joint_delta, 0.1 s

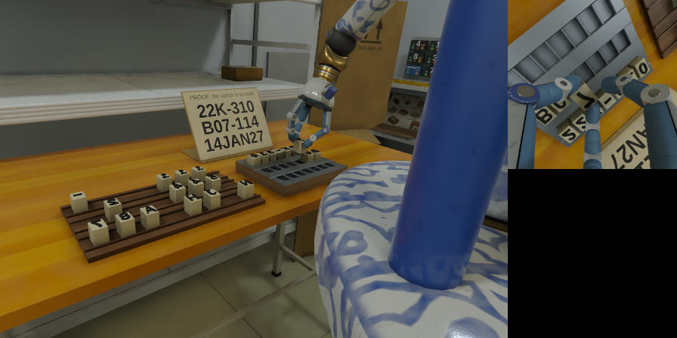R joints 11 50 28 90 1 54 -55, 516 158 93, -23 34 -91, 46 86 21, 28, tips 0 -23 146, 17 10 145, -20 12 147. Torso joints 519. Base. Camera -266 293 315, 93 -3 -37, -2 -100 5

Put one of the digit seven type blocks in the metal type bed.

R501504498494497501498484t500503499i500501500m503497498
